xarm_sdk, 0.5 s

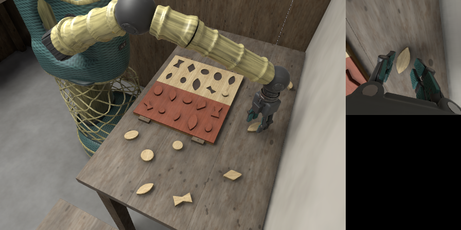R 919 -118 46, 1 0 -100, 84 -55 0, 49. Base. Camera 906 -813 852, -29 55 -78, 88 47 0
arm.set_servo_cartesian([919.4, -117.5, 46.4, 179.8, -0.3, 56.6])
arm.set_gripper_position(375)
base.move(0.0, 0.0, 0.0)

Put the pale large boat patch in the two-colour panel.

arm.set_servo_cartesian([918.8, -117.5, 39.9, 179.9, -0.3, 56.4])
base.move(0.2, 0.0, 0.0)
